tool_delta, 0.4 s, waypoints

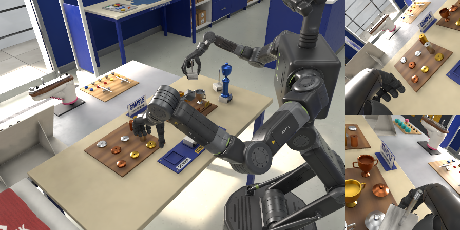R 70 784 1525, 0 94 -34, -100 0 -1, 51, tips 15 14 124, 24 78 125, 6 81 126, -10 43 56, -22 42 51. L -96 608 741, -1 100 0, 58 1 -81, 69, tips 15 -5 124, 21 -89 126, 4 -89 125, -12 -89 122, -28 -91 108. Base. Camera 926, -3 58 82, 100 6 0

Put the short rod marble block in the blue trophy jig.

R493501518500500500485t504542487i498480496m500476492r500500500l500500500 L501500519500500500501t500501500i500500500m500500500r500500500l500500500 B500500500
